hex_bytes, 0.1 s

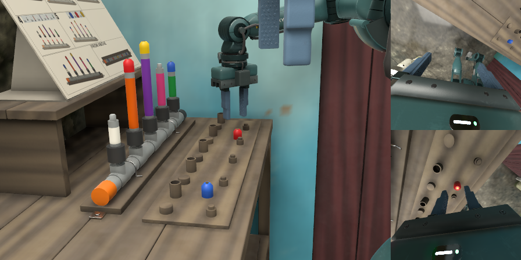R 90 288 1077, 0 100 0, 87 0 50, 40. L 77 43 407, 0 100 0, -2 0 100, 110. Base. Camera 365, -1 29 96, 100 4 0

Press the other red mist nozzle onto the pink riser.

7E5807855800800800A3D800800800800800800000800800800
